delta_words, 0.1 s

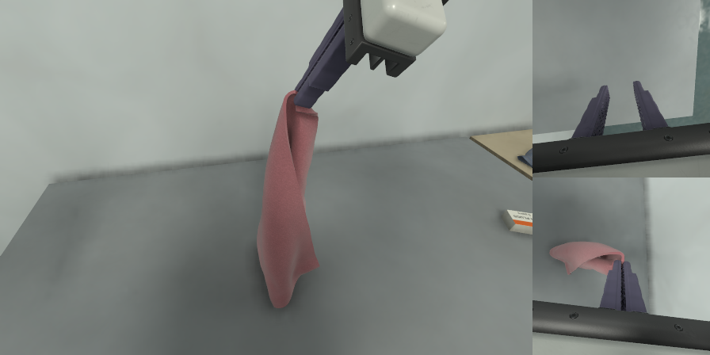R 51 132 322, -30 82 49, 6 -50 87, 3. L -432 385 175, 0 100 0, 19 0 -98, 40. Base. Head -17 40. Camera 739, 0 64 76, 100 0 0

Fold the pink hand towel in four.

R right 0 tipaway 0 close 2 E500500
